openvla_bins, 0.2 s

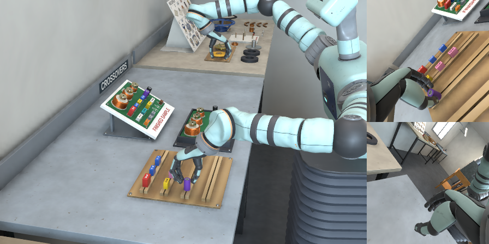R 150 -277 1936, -1 91 41, 100 2 -4, 39, tips 12 13 105, 18 65 105, 3 65 105. L 10 151 1221, -1 91 41, 97 10 -20, 20, tips 13 -23 105, 20 -55 105, 5 -56 105. Base. Camera 1538, 1 -91 -41

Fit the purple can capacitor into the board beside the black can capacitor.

128 128 128 128 128 128 125 128 128 128 128 128 128 128 128 128 128 130 129 128 128 128 39 128 126 128 128 130 128 128 130 128 128 128 128
